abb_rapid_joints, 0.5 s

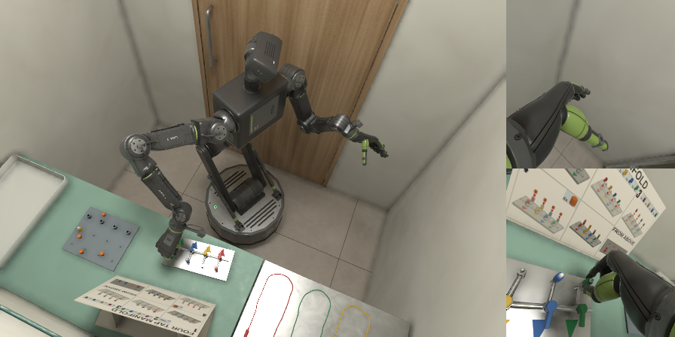R joints 35 116 -73 119 41 -56 113, 241 -623 71, -1 -8 -100, 27 -96 7, 2, tips 17 35 124, 17 58 125, 7 45 63, -10 43 56, -22 42 51. L joints 15 13 -3 130 -13 -87 98, 522 278 184, 82 -30 -49, -29 -95 9, 96, tips 15 12 123, 21 -106 124, 4 -106 125, -13 -107 122, -28 -104 102. Torso joints 470. Base. Camera 757 -723 1542, -35 36 -86, 68 73 3
T_ROB_R: MoveAbsJ [34.7,115.7,-73.4,119.3,41.3,-56.1,112.7], vmax, fine, tool0;
T_ROB_R: g_MoveTo 1.6;
T_ROB_R: Set_thumb [17.4,34.7,124.2];
T_ROB_R: Set_index [16.5,57.8,125.5];
T_ROB_R: Set_middle [6.6,44.8,62.8];
T_ROB_R: Set_ring [-10.0,43.1,55.6];
T_ROB_R: Set_little [-22.0,42.0,50.9];
T_ROB_L: MoveAbsJ [15.0,12.6,-2.6,130.3,-12.7,-86.8,97.8], vmax, fine, tool0;
T_ROB_L: g_MoveTo 96.0;
T_ROB_L: Set_thumb [15.0,12.0,123.1];
T_ROB_L: Set_index [21.1,-105.7,124.2];
T_ROB_L: Set_middle [4.0,-106.2,125.3];
T_ROB_L: Set_ring [-12.6,-106.9,121.5];
T_ROB_L: Set_little [-28.2,-104.4,102.2];
Set_torso [469.7];
Set_base [0.0,0.0,0.0];

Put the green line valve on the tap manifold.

T_ROB_R: MoveAbsJ [34.6,114.8,-74.4,118.7,40.1,-55.8,113.8], vmax, fine, tool0;
T_ROB_R: g_MoveTo 0.0;
T_ROB_R: Set_thumb [18.7,51.7,118.1];
T_ROB_R: Set_index [18.2,41.9,119.0];
T_ROB_R: Set_middle [6.6,44.3,63.0];
T_ROB_R: Set_ring [-10.1,43.3,55.3];
T_ROB_R: Set_little [-21.6,42.0,51.1];
T_ROB_L: MoveAbsJ [15.1,12.5,-2.7,130.3,-12.7,-86.8,97.8], vmax, fine, tool0;
Set_base [0.1,0.0,0.0];
